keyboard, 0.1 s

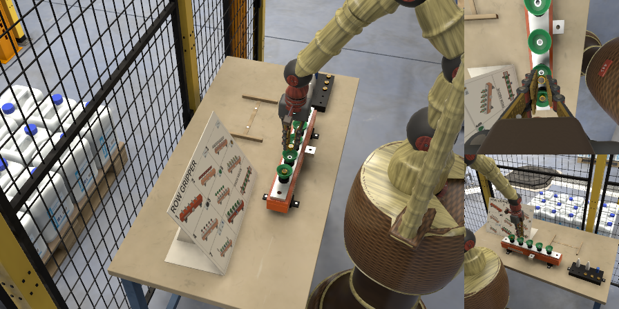R 166 1130 1132, -1 100 0, 95 1 -31, 15. Base. Camera 2136, -2 72 69, 100 2 0

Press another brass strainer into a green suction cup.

> x8
